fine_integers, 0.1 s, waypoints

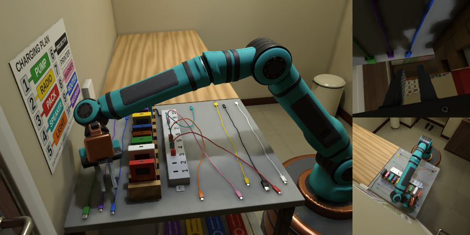R 927 221 849, -22 79 -58, -96 -26 0, 21. Base. Camera 774 774 1399, -6 -85 -53, -99 10 -4
92749,22075,84861,-18959,14457,9791,2092,0,0,0

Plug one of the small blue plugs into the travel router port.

92402,23618,83861,-18965,14467,9789,2092,16,11,-1
